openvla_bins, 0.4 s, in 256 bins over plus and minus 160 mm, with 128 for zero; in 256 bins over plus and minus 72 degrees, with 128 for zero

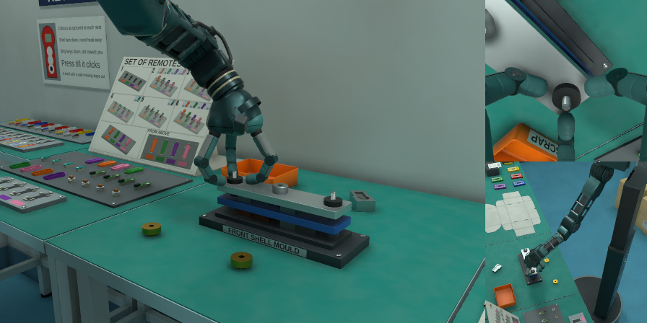R -13 37 809, 1 97 25, -92 -9 37, 40, tips 0 -29 136, 25 14 136, -24 14 136. Base. Camera 313, 0 -97 -25

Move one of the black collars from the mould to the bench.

128 128 128 128 128 129 49 128 135 128 122 125 128 134 125 128 128 128 128
